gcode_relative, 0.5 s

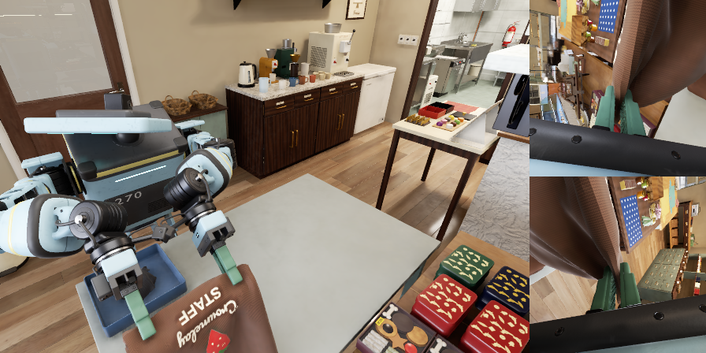R 766 -187 1195, 84 0 -55, 55 0 84, 8. L 767 -21 1194, 84 -1 -55, -55 1 -84, 9. Base. Camera 1098 -214 1649, -67 54 -51, 63 78 0

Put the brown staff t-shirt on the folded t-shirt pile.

T1 G91 G1 X15.5 Y0.6 Z-14.0 A0.0 B-1.7 C-0.4 S5.2
T2 G91 G1 X15.6 Y-0.1 Z-14.5 A0.0 B-1.6 C-0.5 S4.4
